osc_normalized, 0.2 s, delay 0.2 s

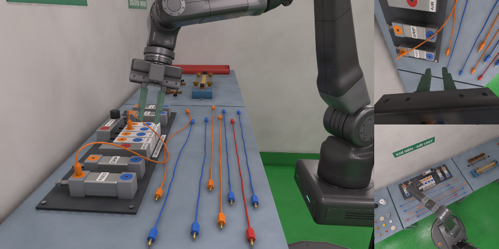R 602 223 976, 14 35 -93, -96 -17 -21, 24. Base. Camera 457 857 1194, 9 -93 -34, -100 -9 -1

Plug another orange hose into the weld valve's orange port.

[-0.053, -0.027, -0.182, 0.193, 0.063, -0.101, 0.56, 0.000, 0.000, 0.000]
